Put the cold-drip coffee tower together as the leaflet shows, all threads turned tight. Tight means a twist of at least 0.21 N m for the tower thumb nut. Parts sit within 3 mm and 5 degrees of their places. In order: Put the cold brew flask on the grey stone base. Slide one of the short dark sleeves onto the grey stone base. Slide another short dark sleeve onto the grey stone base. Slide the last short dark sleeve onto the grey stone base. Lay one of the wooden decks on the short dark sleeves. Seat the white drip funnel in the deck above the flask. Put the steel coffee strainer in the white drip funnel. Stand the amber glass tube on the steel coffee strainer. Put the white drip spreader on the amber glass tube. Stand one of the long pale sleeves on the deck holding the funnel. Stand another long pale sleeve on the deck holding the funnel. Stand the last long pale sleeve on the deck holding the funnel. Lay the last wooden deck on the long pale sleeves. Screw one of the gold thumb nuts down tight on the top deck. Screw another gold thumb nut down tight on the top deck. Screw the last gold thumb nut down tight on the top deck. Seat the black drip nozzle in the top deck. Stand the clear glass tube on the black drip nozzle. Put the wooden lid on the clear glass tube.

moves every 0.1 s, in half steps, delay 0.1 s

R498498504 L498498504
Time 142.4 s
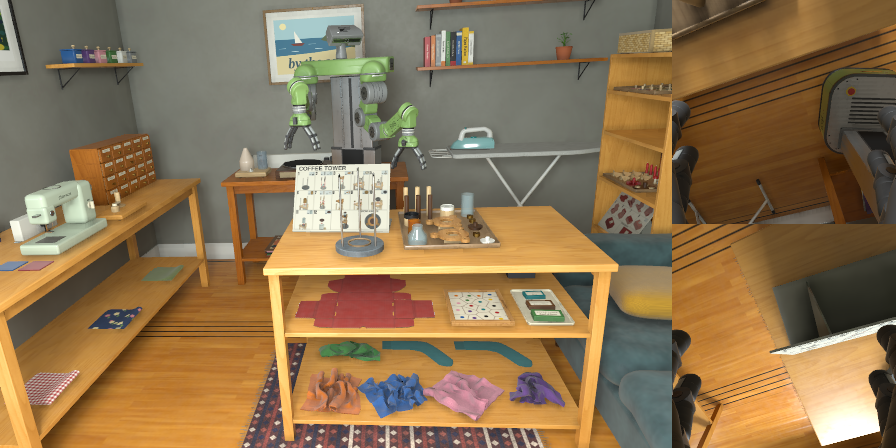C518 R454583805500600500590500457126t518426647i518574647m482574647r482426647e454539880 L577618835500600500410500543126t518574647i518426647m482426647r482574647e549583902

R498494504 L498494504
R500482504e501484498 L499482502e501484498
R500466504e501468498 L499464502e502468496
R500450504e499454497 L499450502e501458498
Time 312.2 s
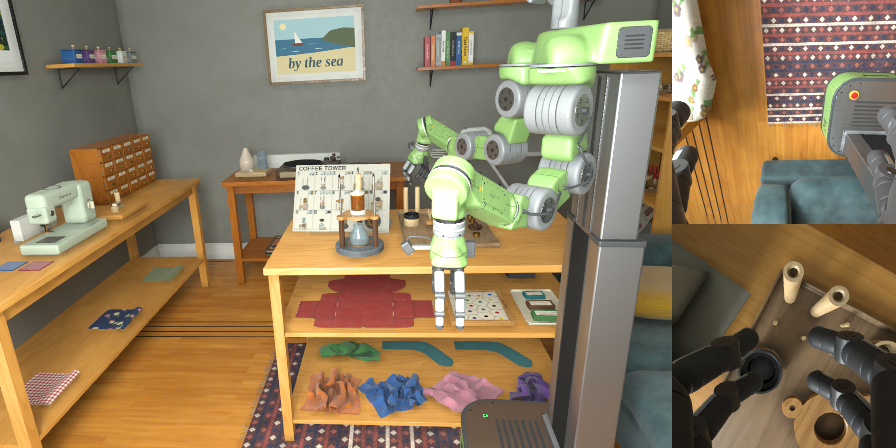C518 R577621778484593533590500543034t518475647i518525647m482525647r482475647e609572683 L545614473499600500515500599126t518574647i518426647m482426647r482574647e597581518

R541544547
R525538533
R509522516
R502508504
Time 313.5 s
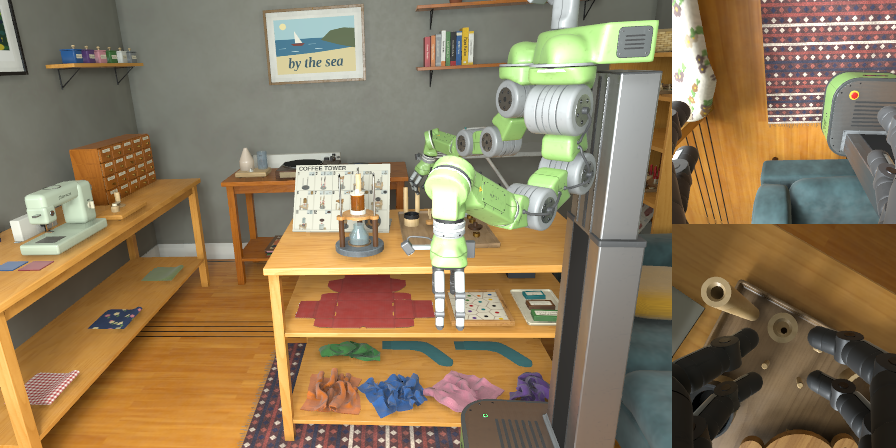C518 R584636790484593534590500543034t518475647i518525647m482525647r482475647e612571694 L545614473499600500515500599126t518574647i518426647m482426647r482574647e597581518

hold
R498502496
hold
Rt500503500i500497500m500497500r500503500
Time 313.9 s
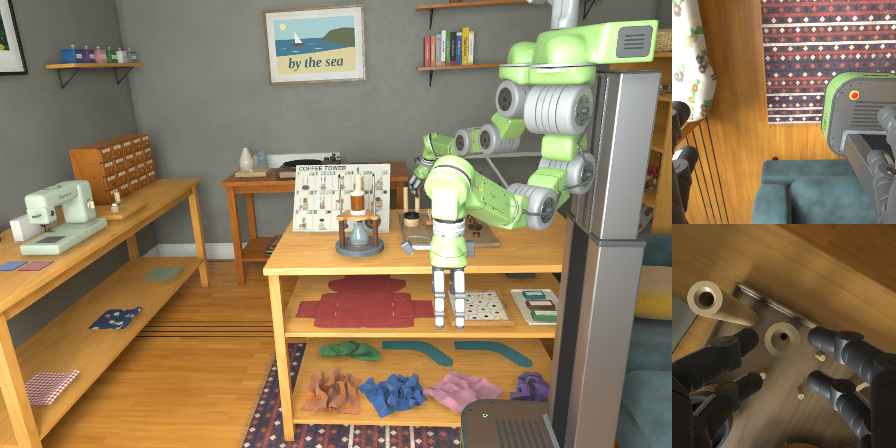C518 R584639791484593534590500543034t518475647i518525647m482525647r482475647e611571696 L545614473499600500515500599126t518574647i518426647m482426647r482574647e597581518

R499502499500498500500t500509500i500491500m500491500r500509500
Rt500513500i500488500m500487500r500513500
Rt500504499i500497499m500496499r500503499
Rt500506498i500492497m500491497r500509497
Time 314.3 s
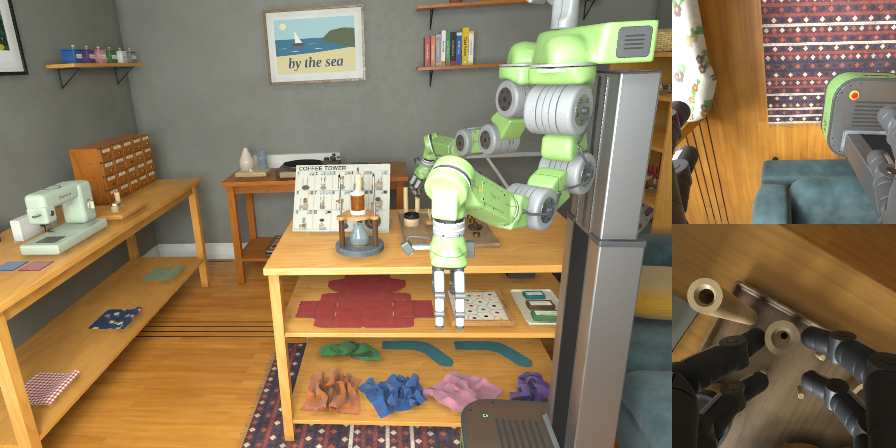C518 R584640791484593534590500544020t518483647i518518647m482518647r482482647e612571696 L545614473499600500515500599126t518574647i518426647m482426647r482574647e597581518

Rt500510495i500484493m500486494r500514494
Rt500515494i500478491m500480491r500521491
Rr500516493
Rt500515494i500479491m500489495
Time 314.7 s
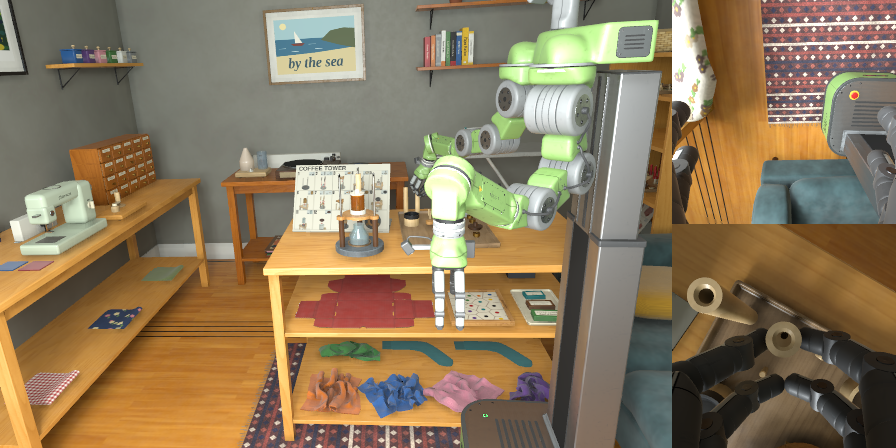C518 R584640791484593534590500544015t518485646i518515646m482506643r482494643e612571696 L545614473499600500515500599126t518574647i518426647m482426647r482574647e597581518

hold
R497498497
R497484497
R497468497
R499448499
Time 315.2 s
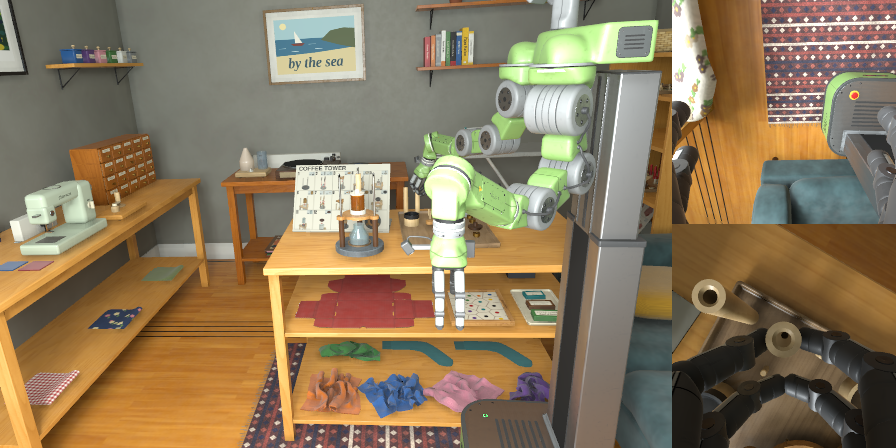C518 R584637791484593534590500544014t518486646i518515646m482506643r482495643e612571695 L545614473499600500515500599126t518574647i518426647m482426647r482574647e597581518

R494436495
R482424478
R465418458
R451422438
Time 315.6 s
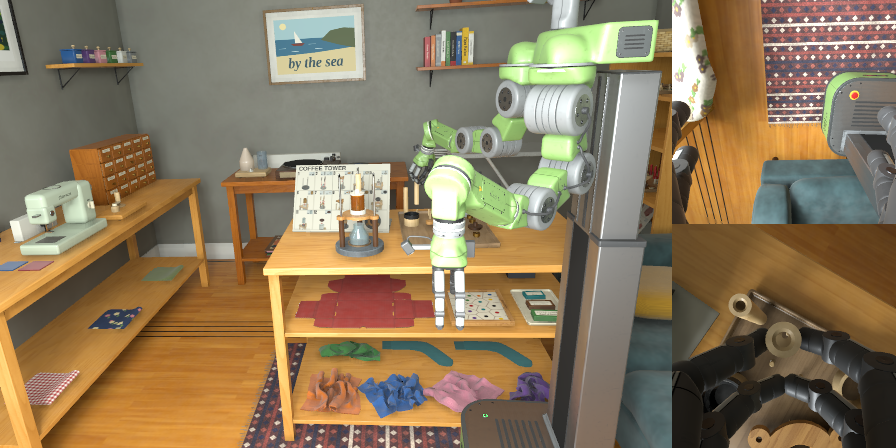C518 R582623789483592534590500544014t518486646i518515646m482506643r482495643e611568693 L545614473499600500515501599126t518574647i518426647m482426647r482574647e597581518

R442430424
R437436417
R437438417
R437438420497502500500
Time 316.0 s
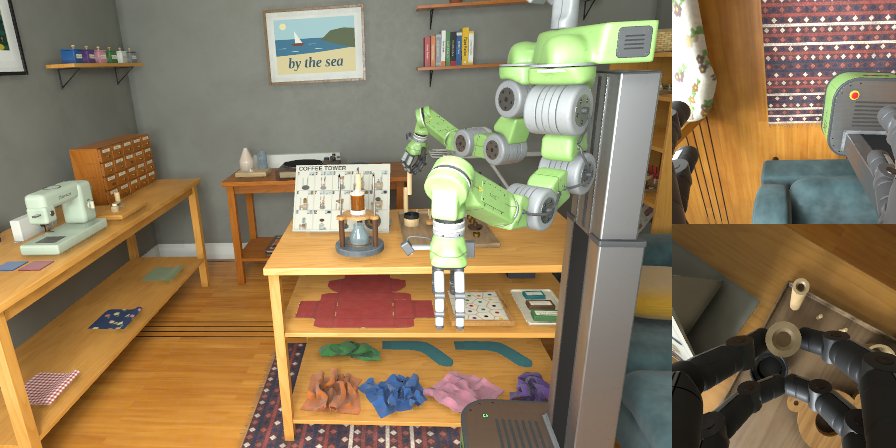C518 R571608774483592535590500544014t518486646i518515646m482506643r482495643e608569683 L544614473499600500515501599126t518574647i518426647m482426647r482574647e597581518

R437440420
R437438420
R437436420
R434436420
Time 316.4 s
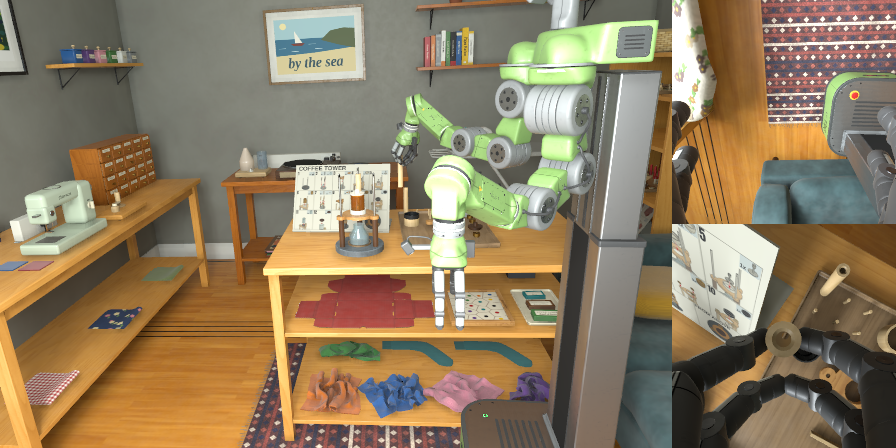C518 R559595758483592535590500543014t518486646i518515646m482506643r482495643e604567675 L545614473499600500515501599126t518574647i518426647m482426647r482574647e597581518

R434438420
R434438423
R433438422499502499500
R430440422
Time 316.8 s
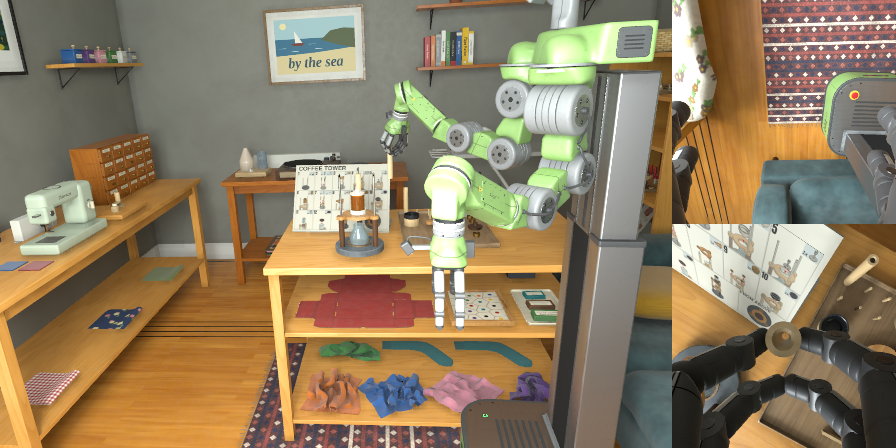C518 R547582742483592534590500543014t518486646i518515646m482506643r482495643e599562669 L544614473499600500515501599126t518574647i518426647m482426647r482574647e597581518

R430442422
R430444422
R427448422
R426452421
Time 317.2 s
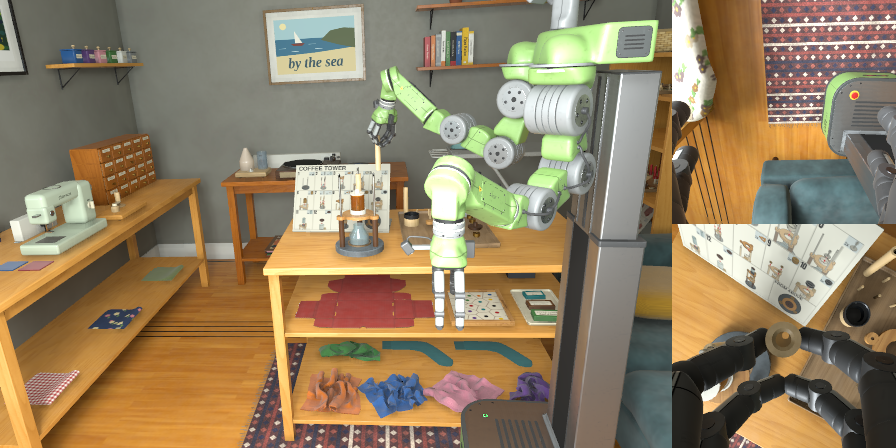C518 R533569726484593534591500542014t518486646i518515646m482506643r482495643e591554663 L544614473499600500515500599126t518574647i518426647m482426647r482574647e597581518

R423456421
R420460418
R417466419
R416476417500502500500
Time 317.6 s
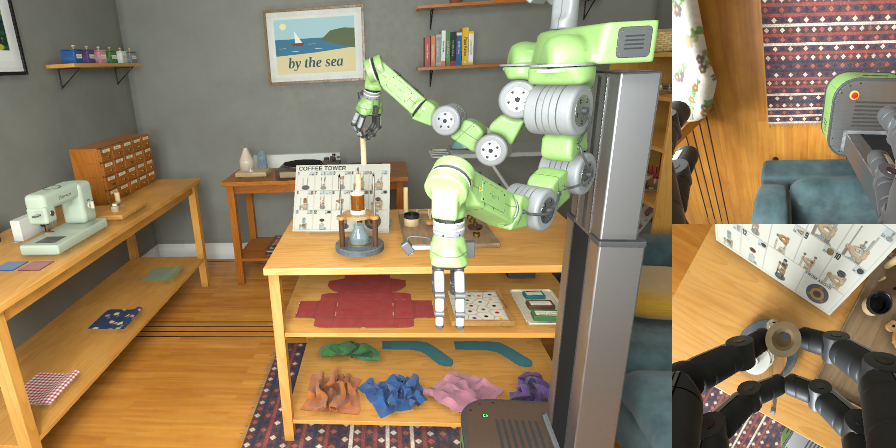C518 R518560710484593534591500542014t518486646i518515646m482506643r482495643e583546657 L545614473499600500515501599126t518574647i518426647m482426647r482574647e598581518

R417484419
R422496425
R428508433
R445522451
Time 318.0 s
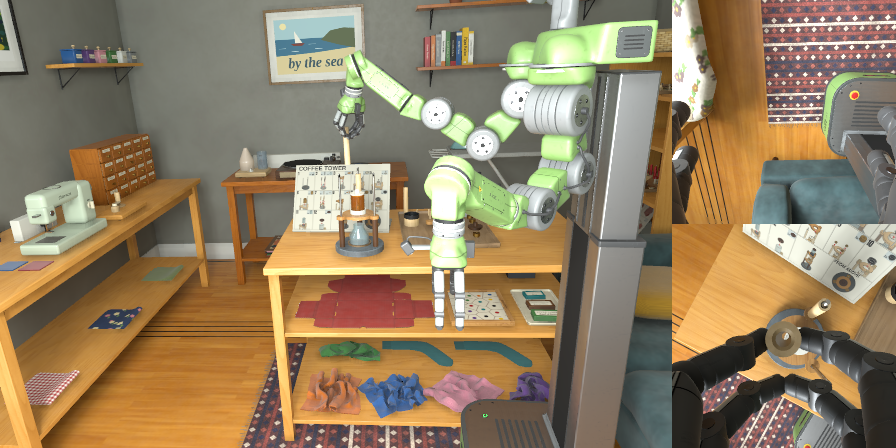C518 R502557694485593535591499541014t518486646i518515646m482506643r482495643e572539651 L544614473499600500515500599126t518574647i518426647m482426647r482574647e598581518

R464528468
R481522486
R491510495
hold
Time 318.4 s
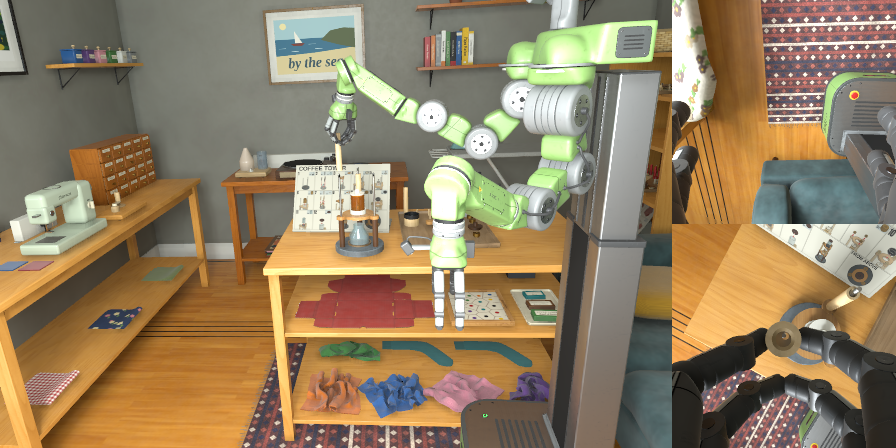C518 R496561688485593534591500541014t518486646i518515646m482506643r482495643e568541648 L544614473499600500515500599126t518574647i518426647m482426647r482574647e598581518

hold
R493510499
R490516499
R490524499
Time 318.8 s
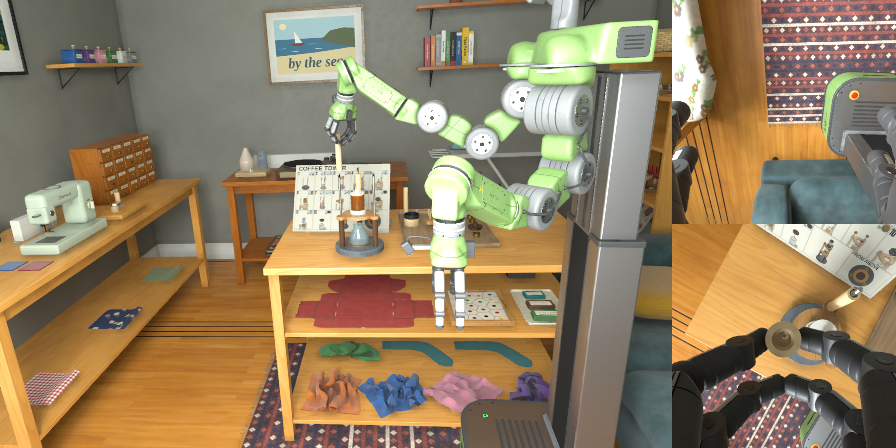C518 R496562689485593534591500541014t518486646i518515646m482506643r482495643e568542648 L545614473499600500515500599126t518574647i518426647m482426647r482574647e598581518

R493530499
R496542499
R496556499
R496576499
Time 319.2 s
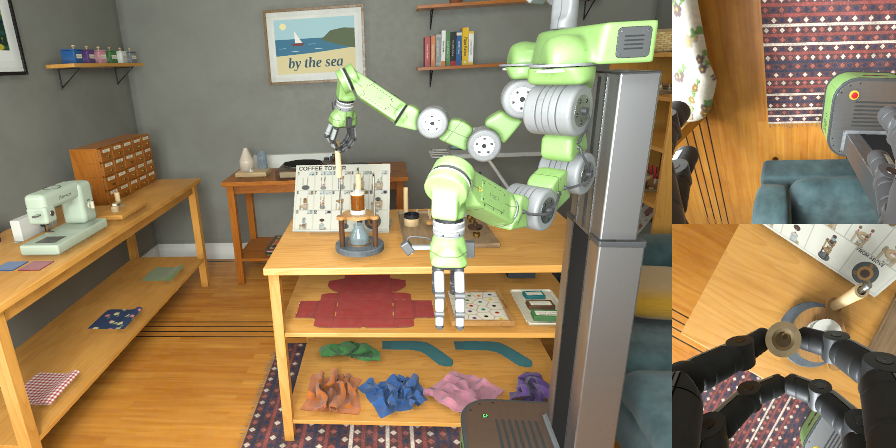C518 R496569689485593534591500541014t518486646i518515646m482506643r482495643e568546648 L545614473499600500515500599126t518574647i518426647m482426647r482574647e598581518

R496594499
R496604499
R496600499
R496594499
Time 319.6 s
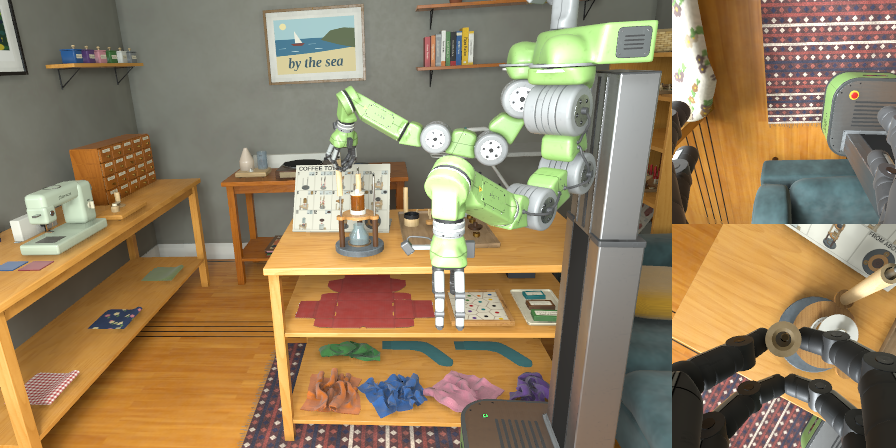C518 R496587689485593534591500541014t518486646i518515646m482506643r482495643e570558647 L544614473499600500515500599126t518574647i518426647m482426647r482574647e598581518

R496584499
R496566499
R496548499
R496528499
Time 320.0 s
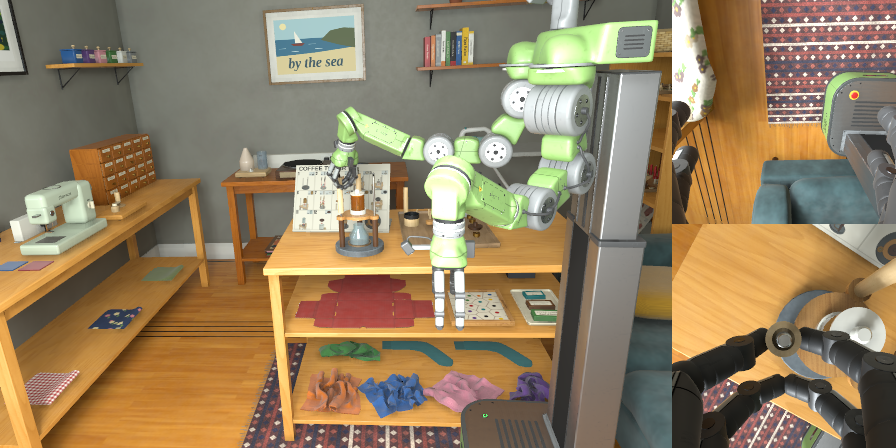C518 R496602689485593534591500541014t518486646i518515646m482506643r482495643e573568646 L545614473499600500515500599126t518574647i518426647m482426647r482574647e598581518

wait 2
R496504499t500511495i500485494m500492496r500508496
Rt500504499i500495499m500497499r500503499
Rt500499500i500501500m500501500r500499500
Rt500499500i500501500m500501500r500499500
